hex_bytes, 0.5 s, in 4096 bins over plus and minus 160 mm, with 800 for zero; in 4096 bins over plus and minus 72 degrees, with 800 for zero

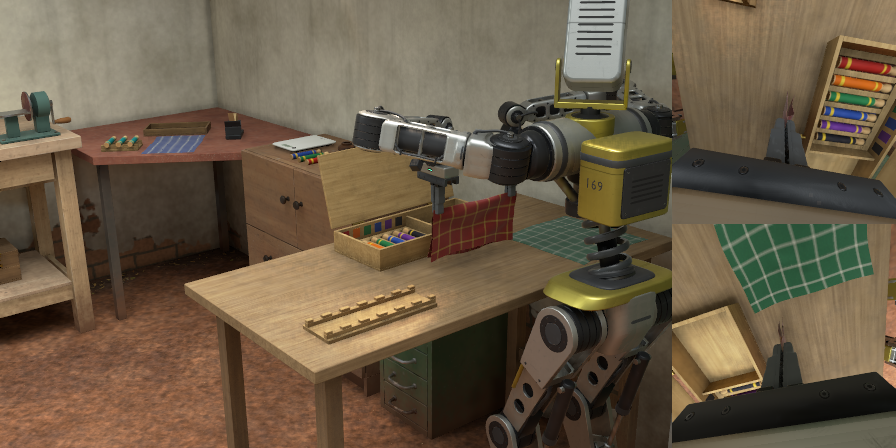R 443 674 2209, 0 100 0, 53 0 -85, 2. L 235 674 2078, 1 100 -1, -53 1 85, 2. Base. Camera 833, -1 32 95, 100 4 0

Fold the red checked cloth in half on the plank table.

8067A97F2800800800F8F7F285F7EA800800800F93800800800
